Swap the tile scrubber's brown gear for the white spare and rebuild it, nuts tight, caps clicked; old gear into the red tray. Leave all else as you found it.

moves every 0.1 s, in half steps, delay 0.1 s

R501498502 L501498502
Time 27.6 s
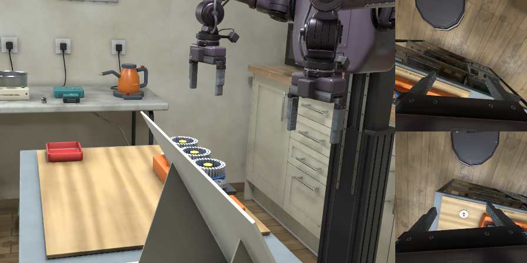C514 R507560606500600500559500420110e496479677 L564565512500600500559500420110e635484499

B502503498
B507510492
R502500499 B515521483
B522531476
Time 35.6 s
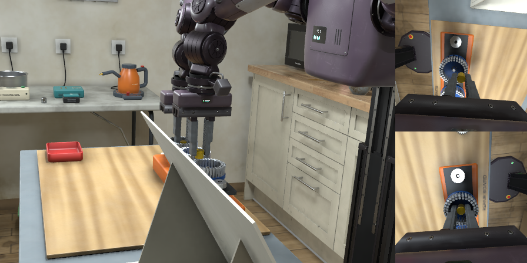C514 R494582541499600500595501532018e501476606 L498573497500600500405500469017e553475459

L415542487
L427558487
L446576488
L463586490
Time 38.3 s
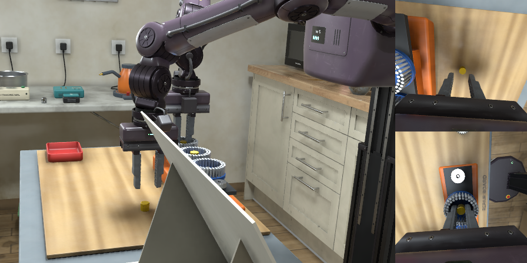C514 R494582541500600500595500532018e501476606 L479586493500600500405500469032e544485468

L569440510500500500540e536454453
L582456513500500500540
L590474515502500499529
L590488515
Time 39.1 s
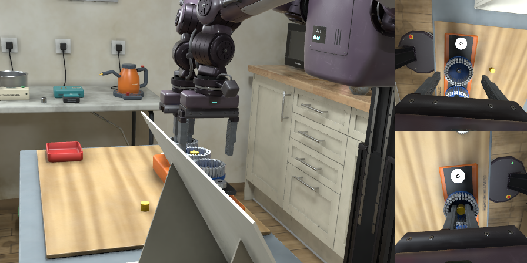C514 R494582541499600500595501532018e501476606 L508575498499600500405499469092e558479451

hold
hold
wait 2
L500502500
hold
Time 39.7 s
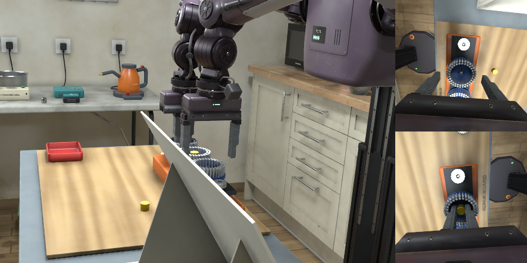C514 R494582541500600500595501532018e501476606 L508576498499600500405500469092e558479451

L500500500
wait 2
L500526500
L500548500e485520510
L502542499
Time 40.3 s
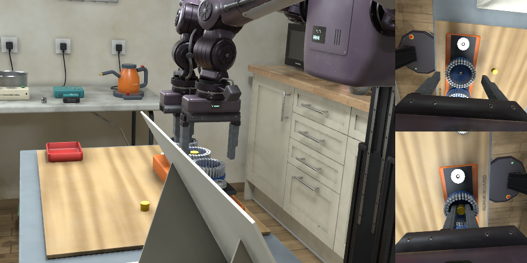C514 R494582541499600500595501532018e501476606 L508580498500600500405500469092e557481452

L500522500500500500474
L501512502
hold
hold
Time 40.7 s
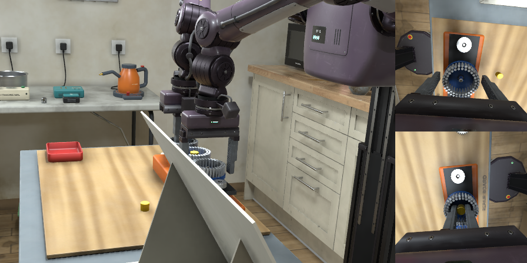C514 R494582541500600500595501532018e501476606 L508585499500600500405500469089e556483453

L502500499
hold
hold
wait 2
R503498501 L500506500
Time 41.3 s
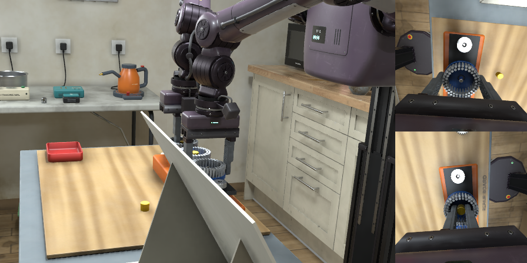C514 R494582541500600500595500532018e501476606 L508585498500600500405500469075e556483453

R503484501e504484500 L500512500
R503482501e505482497
R502490499e502496495
L502512499
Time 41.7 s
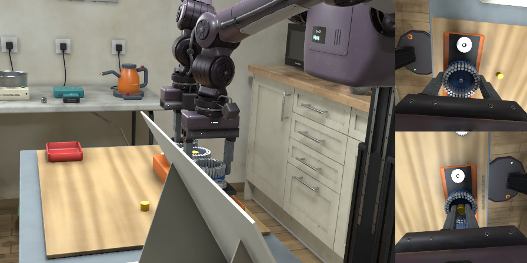C514 R494580541499600500595501532018e501474606 L508585498500600500405500469075e556483453

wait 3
R500502500
hold
hold
R500500500
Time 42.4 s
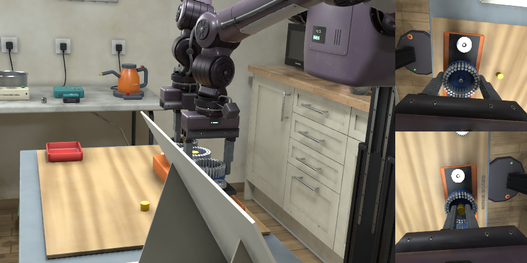C514 R494580541500600500595500532018e501474606 L508585498500600500405500469075e556483453

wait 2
R500484500 L503498501
R495470503 L503482501
R468466522 L501464502
R441472543 L497456504
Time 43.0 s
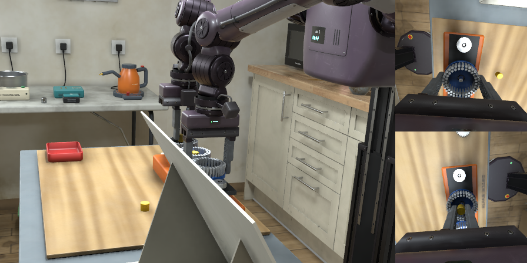C514 R492576541500600500595500532018e502472609 L508583498500600500405500469075e557481452

R423488555 L466462514
R416506559 L426470524
R411520557 L405492531e442500577
R414528556e491532509 L399514532
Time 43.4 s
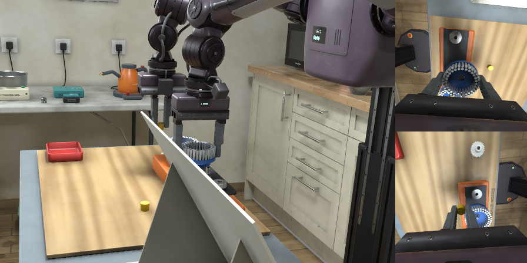C514 R474575553500600500595500532018e502473615 L497575501500600500405500469075e550479462

R421538552e488550507 L406534528
R431552549e486558496 L418552524
R446568538e488558486 L437574518
R461580525501500502500e489570479 L457586512
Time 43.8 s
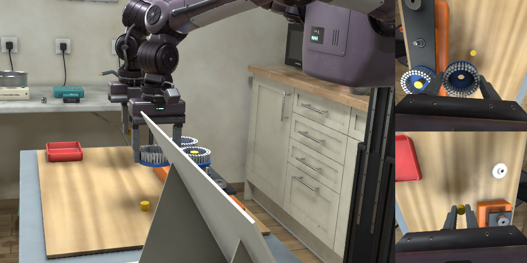C514 R457585564501600500595500532018e499484616 L476585508501600500405501469075e539489481

R480576513e492568477 L478580505
R494562506e493546479 L494566501
R500538500e498530480 L504542498
R504520498501500502515 L506522499498500501517
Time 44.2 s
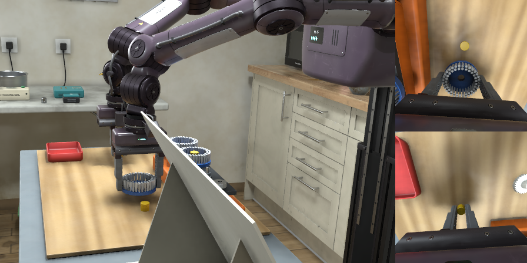C514 R452601567500600500595500532018e498494613 L471601509500600500405500469075e537499488

R506510499 L505510497
R504504500 L504506500
hold
R502500499
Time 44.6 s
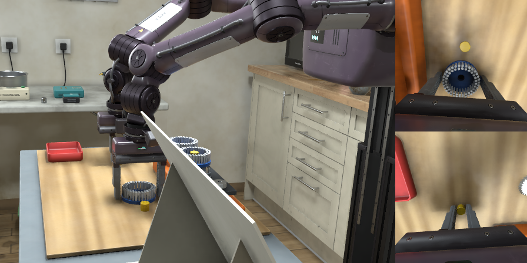C514 R452603567500600500595500532033e498495613 L471603509500600499405500469092e537501490

hold
hold
hold
hold
hold
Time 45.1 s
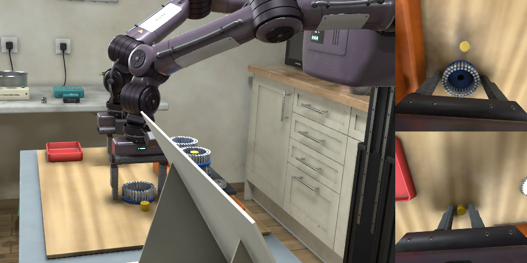C514 R452603567500600500595500532033e498495612 L471603509500600499405500469092e537500490

hold
R504496500 L508498498
L510498497
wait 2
R504478500 L504482500
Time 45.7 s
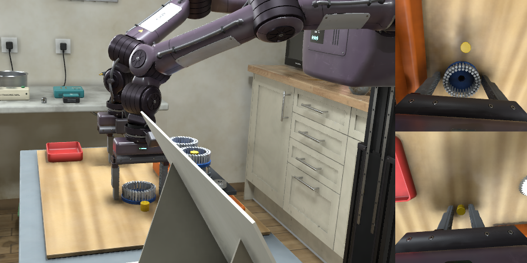C514 R452603567500600500595500532033e498495613 L472603509500600499405500469092e537500489

R506454499 L504468500
R514430492 L505458497
R528420485500500500540 L507454496
R547424473500500500540 L508440498
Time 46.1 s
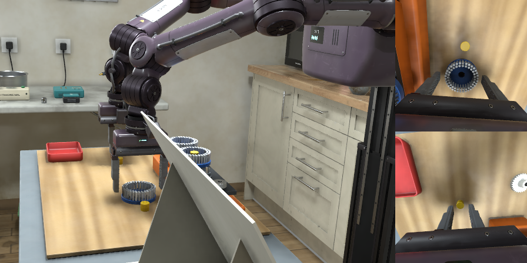C514 R454592566499600500595500532033e499487617 L472596509500600499405500469092e537495486

R561440462500500500540e504466500 L512428498502498499460
R572456456500500500540 L521424498502498499460
R578468451501500497540 L533430498500500500460
R580476450501500497539 L549444498500502500460
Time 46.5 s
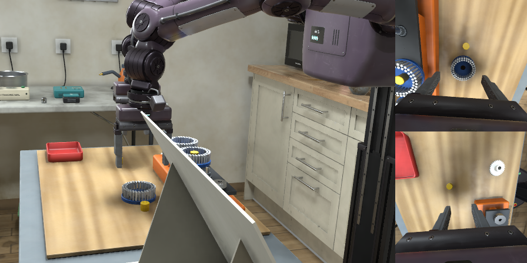C514 R467580557499600500595501532060e500481618 L475581509500600500405500468083e540484479

R582482449 L566462496500500500460e525466450
R583488451 L575480496500500500461
R580492450500500500500 L578494497
R568496458 L572500498
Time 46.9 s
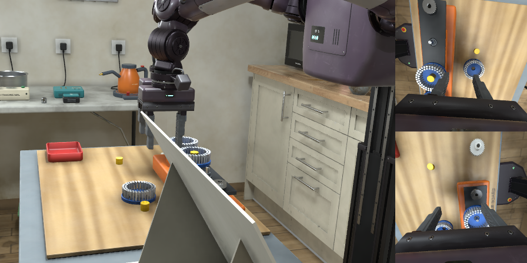C514 R485576546500600500595500532092e500481613 L489574508499600499405499469052e547479466

R552498470 L556498499
R528500485e500500479 L531498499
Re501496493 L512500501
hold
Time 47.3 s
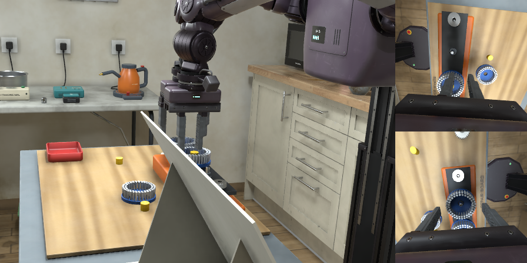C514 R494576541500600500595500532092e500480609 L499574508499600500405499469023e550479461

hold
hold
L503498501
hold
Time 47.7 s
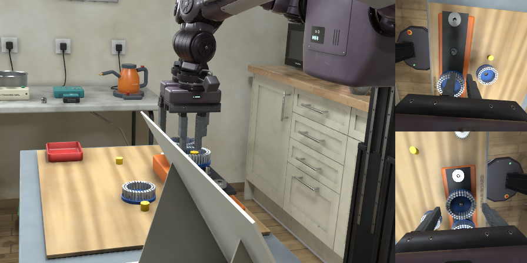C514 R494576541500600500595500532092e500480610 L498574508500600500405500469023e550479462

hold
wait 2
L499500503
hold
R501500502
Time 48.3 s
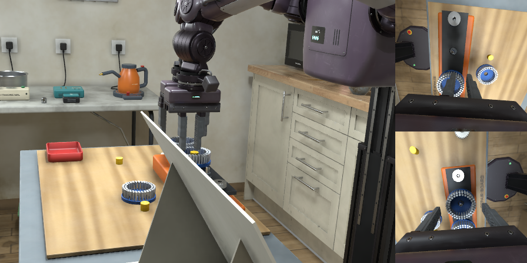C514 R494576541500600500595500532092e500480610 L498574508500600500405500469023e550479462

hold
hold
R503524501
R502546499
R500542500
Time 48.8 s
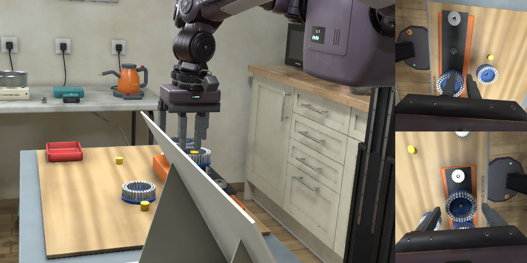C514 R494582541500600500595500532092e499483609 L498574508500600500405500469023e550479462

R500522500498500501474
R503510501
R505504502500500500500
hold
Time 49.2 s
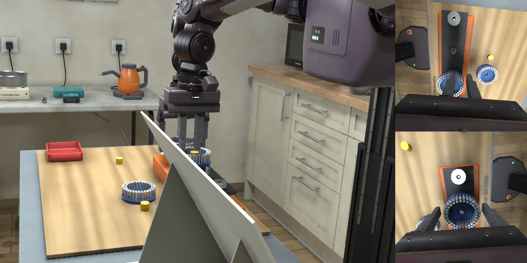C514 R494585541500600500595500532080e499485608 L498574508500600500405500469023e550479462

hold
hold
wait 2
R502470499 L509498525
R495446503 L513498545
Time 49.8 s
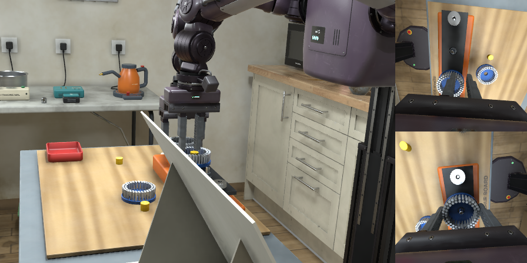C514 R494585541500600500595500532075e499484609 L498574509500600500405500468023e549479463

R465450515 L511498537
R431470524e504480507 L509498520
R407494530 L504500512
R402514528 L503500510
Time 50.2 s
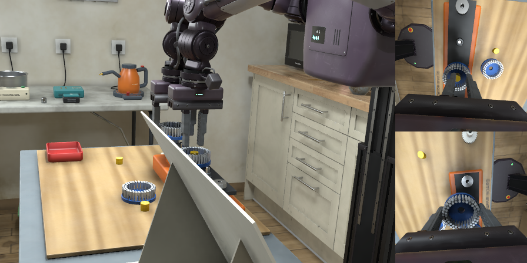C514 R483576544500600500595500532075e500480611 L500574516500600499405500469023e547480465

R408534527 L505500509
R419552526 L506500511
R436572521 L507500512
R454584516 L506500511e496496509
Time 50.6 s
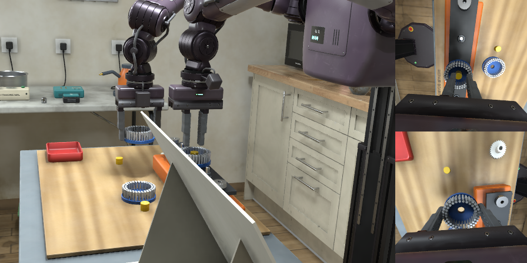C514 R463585550501600500595499532075e499487607 L500575518500600500405500469023e546480467

R475578509 L507502508
R492562502 L506504506
R502542499
R504524498501500502517
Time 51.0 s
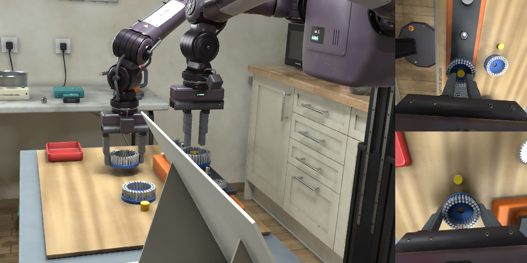C514 R457601552500600500595500532075e499496603 L501575520500600500405500469023e546479468

R504510500
hold
R503500501
hold
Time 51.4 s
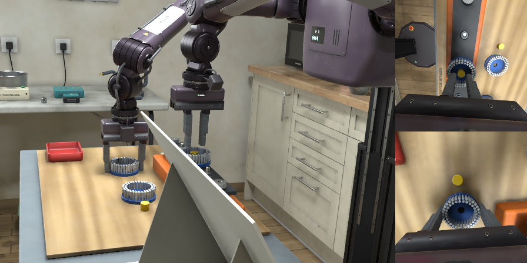C514 R457604551500600500595500532086e499497603 L501575520500600500405500469023e546479468

hold
hold
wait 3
L503516501
L503530501
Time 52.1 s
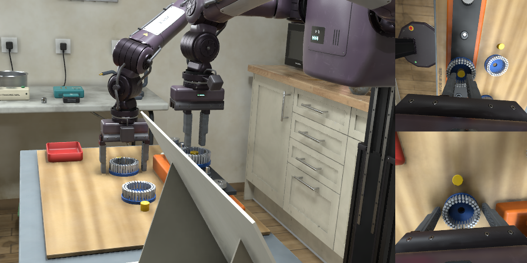C514 R457604551500600500595500532092e499497603 L501576520500600500405500469023e546480468

L502530499502498499500
L502518499502498499477
L503510501500500500500
L503504501
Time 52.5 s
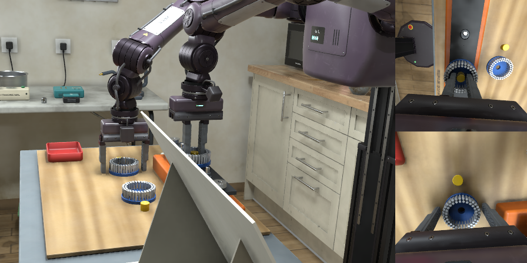C514 R457604551500600500595500532092e499497603 L501582520501600500405501468023e545483468

hold
hold
hold
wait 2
L502490499
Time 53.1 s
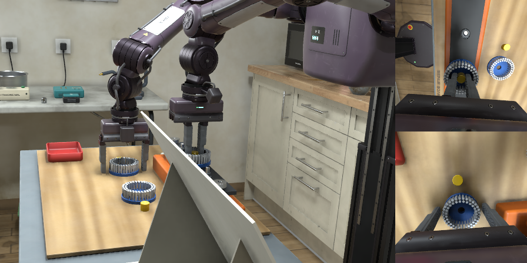C514 R457604551500600500595500532092e499497603 L501582520500600500405501468017e545483468

L503482501
L503484501
L503494501
hold
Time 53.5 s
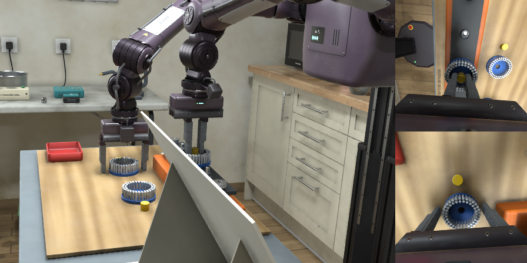C514 R457604551500600500595500532092e499497603 L501580520500600500405500468017e545482468

hold
R503482501 L503484501
R503466501e501478497 L500470496
R503456501 L486468469
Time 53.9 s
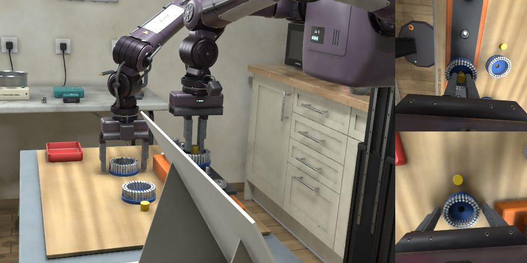C514 R457600551500600500595500532092e499495603 L500577520500600500405500468017e546481467

R506452499 L468474440
R513440491 L455490422
R523432483 L453506417e505498493
R539436472 L453516418
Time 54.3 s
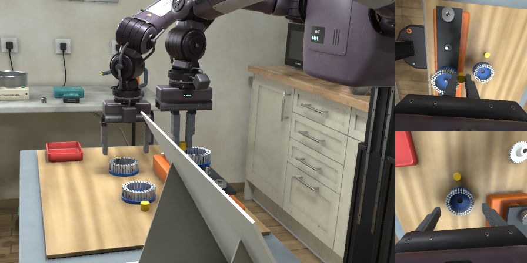C514 R459588550499600500595500532092e499487606 L491575504501600500405501468017e548479464

R555448463 L454524420
R563462457 L458540427
R566472453 L462554434
R567480452e504490473 L471570447
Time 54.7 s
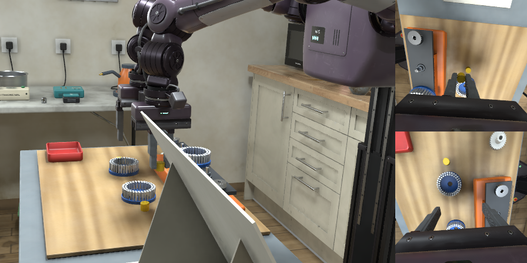C514 R472579540499600500595500532092e499483605 L481583488501600501405501468017e546484465

R567486452e503494469 L479580461
R569488451e504496466 L490574481
R570492453 L498560492499500503500
R571494450 L503540501
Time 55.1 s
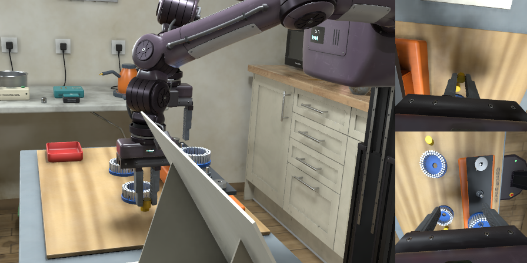C514 R487576529499600500595500532092e500481598 L478599482501600500405501468017e544495468

R567496452e509498454 L504522503501500502515
R560498459e509498459 L503510501500500500500
R546498468e508500468 L503504501
R527500483
